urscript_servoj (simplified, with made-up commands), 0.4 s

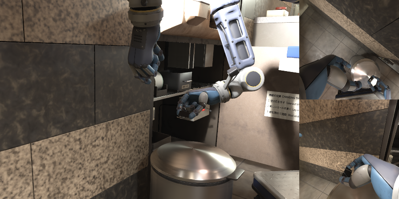R joints 3 76 14 123 5 -83 51, 684 -42 500, 60 54 -59, 70 -71 6, 12, tips 13 22 104, 14 56 105, 5 37 53, -9 35 48. L joints 20 74 44 55 -24 70 53, 796 66 633, -54 -65 -54, -48 -29 83, 31, tips 13 -9 105, 13 -69 105, 5 -37 62, -9 -34 56. Torso joints 310. Camera 885 635 680, -14 -97 -20, -99 14 3
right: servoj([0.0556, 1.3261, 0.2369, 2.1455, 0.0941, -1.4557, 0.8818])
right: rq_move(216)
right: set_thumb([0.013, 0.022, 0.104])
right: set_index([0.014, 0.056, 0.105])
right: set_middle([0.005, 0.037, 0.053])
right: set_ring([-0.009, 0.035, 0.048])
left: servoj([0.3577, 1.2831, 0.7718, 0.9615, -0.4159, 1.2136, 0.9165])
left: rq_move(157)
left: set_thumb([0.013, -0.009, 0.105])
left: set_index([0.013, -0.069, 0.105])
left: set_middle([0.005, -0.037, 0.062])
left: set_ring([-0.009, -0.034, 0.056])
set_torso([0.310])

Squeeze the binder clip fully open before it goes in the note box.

right: servoj([0.0354, 1.2045, 0.2964, 2.1072, 0.1389, -1.4217, 0.8650])
right: rq_move(254)
right: set_thumb([0.015, 0.039, 0.099])
right: set_index([0.016, 0.041, 0.100])
right: set_middle([0.005, 0.038, 0.052])
right: set_ring([-0.009, 0.035, 0.047])
left: servoj([0.3287, 1.3299, 0.7885, 0.8737, -0.3894, 1.2830, 0.8878])
left: set_thumb([0.013, -0.010, 0.105])
